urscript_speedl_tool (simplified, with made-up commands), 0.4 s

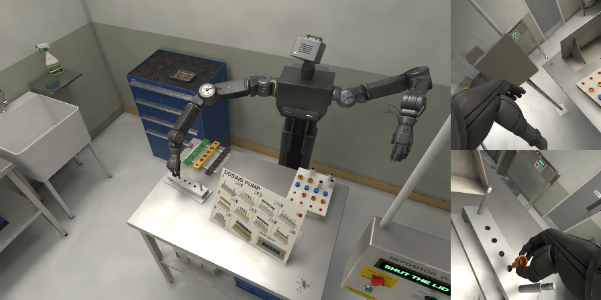R -320 1201 997, 0 100 1, -22 1 -98, 15, tips 11 24 104, 19 52 105, 5 51 105, -9 36 47, -19 35 43. L 639 894 824, 0 100 0, 34 0 94, 81, tips 13 10 103, 18 -89 104, 3 -90 105, -11 -90 102, -24 -88 86. Base. Camera 2197, -4 72 69, 100 5 0

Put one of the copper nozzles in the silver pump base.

right: speedl(in_tool([0.000, -0.006, 0.023, -0.01, 0.02, 0.00]), a=5)
right: rq_move(254)
right: set_thumb([0.000, 0.000, 0.000])
right: set_index([0.000, 0.000, 0.000])
right: set_middle([0.000, 0.000, 0.000])
right: set_ring([0.000, 0.000, 0.000])
right: set_little([0.000, 0.000, 0.000])
left: speedl(in_tool([0.000, 0.000, 0.000, 0.00, 0.00, 0.00]), a=5)
left: rq_move(0)
left: set_thumb([0.000, 0.000, 0.000])
left: set_index([0.000, 0.000, 0.000])
left: set_middle([0.000, 0.000, 0.000])
left: set_ring([0.000, 0.000, 0.000])
left: set_little([0.000, 0.000, 0.000])
set_base([0.000, 0.000, 0.000])
